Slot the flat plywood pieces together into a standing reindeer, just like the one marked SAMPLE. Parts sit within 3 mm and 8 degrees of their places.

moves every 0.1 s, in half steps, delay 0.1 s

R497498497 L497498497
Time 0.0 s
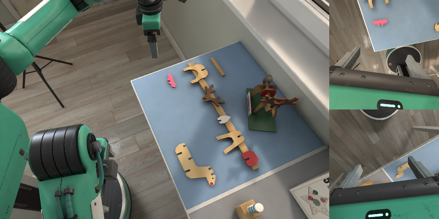C561 R462631277500600500500500600110e470615193 L487634386499600500499500400110e418619434

B500505495
B500517482
B501533464
B502546450
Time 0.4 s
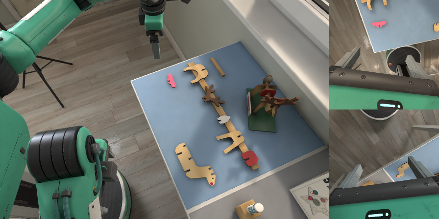C561 R461631277500600500505500600110e465615194 L492634385499600501494500400110e426619438

B503554443
B503554443
B502548448
B501536461
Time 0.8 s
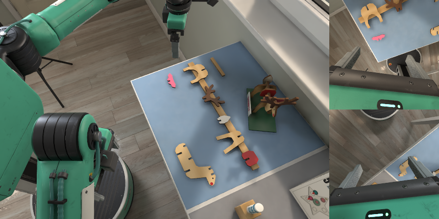C561 R462631284499600500521500598110e452615199 L510635386499600500478500402110e452619446

B501522476
hold
hold
L497496497
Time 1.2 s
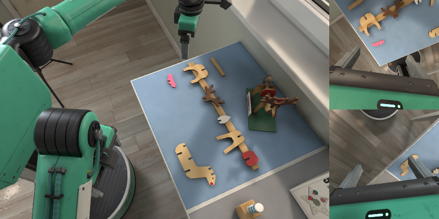C561 R462631284499600500525500597110e448615200 L514634383499600500474500404110e460619447

hold
hold
hold
hold
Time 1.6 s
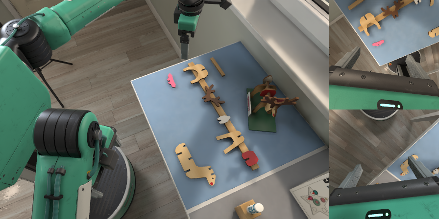C561 R462631284499600500525500597110e448615201 L514634384499600500474500403110e459619448

hold
hold
hold
R514512505500508500460e499488499
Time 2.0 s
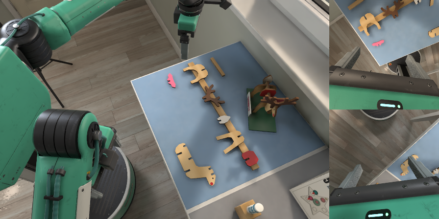C561 R462631284499600500525500597110e448615200 L514634384499600500474500404110e459619448

R536528512500518500460e499478499
R557544519500526500468e500464503
R570554526501532499500e502452507 L496502499500498500488
R577560527501536499500e504444515 L490518504500494500500e489496511
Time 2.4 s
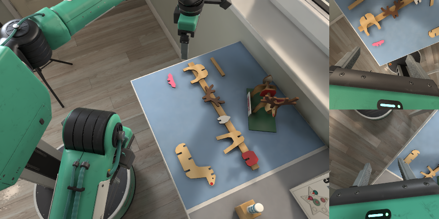C561 R473640288499600500542501591064e448607201 L514635384499600500474500403104e459619448

R578560526501536499500e513476530 L482540510500488500500e471492522
R578560526500536497500e522514538 L473564516500478500500
R577560527500536497500e525528543 L469580520499474499500
R577562527501536499500 L468588522499472499500
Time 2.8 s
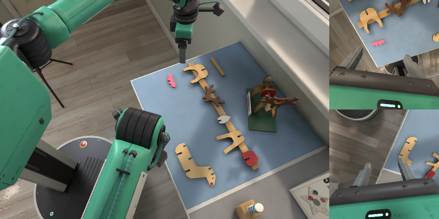C561 R490653294499600500564501577064e452606209 L510648387499600500488500401098e451619454

R577562527501536499500 L465588522500470500500
R575564526500536497500 L464588520500470500500
R571570524500536497500 L465590522501472499500
R555578520501536499500 L469590520500472497500
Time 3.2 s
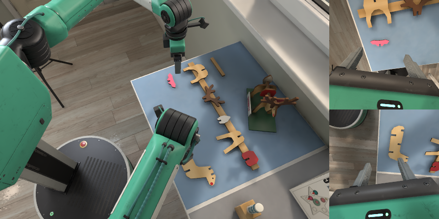C561 R506667300499600500582501557064e457614220 L503667392500600501510501400098e440621460

R538584512501534499500 L473588516499472499500
R520584505500528497500 L479580510500478500500
R504576501500518497500 L487568507500486500500
R497558500 L493552502
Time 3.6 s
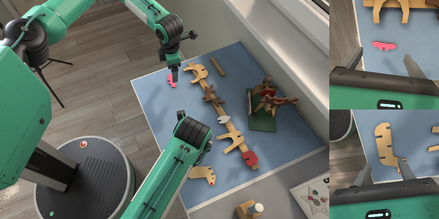C561 R511685302500600500592500540064e458624225 L499685394500600500526500403098e435622463

R499540499 L494536500
R497520500 L497516500
hold
L499498499
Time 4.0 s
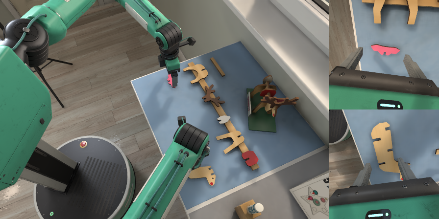C561 R511690302500600500592500539064e458627225 L499690395500600500526500404098e435622463

hold
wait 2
R497496497 L497496497
L496494499
hold
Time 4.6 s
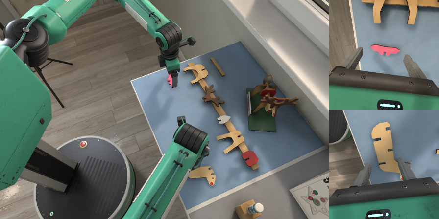C561 R511690302500600500592500539064e458627225 L499690394500600500526500404098e435622463

hold
L497498497
hold
R497504500 L500504497
R499516501500502500500 L503514497
R501528501 L506524497500498500500
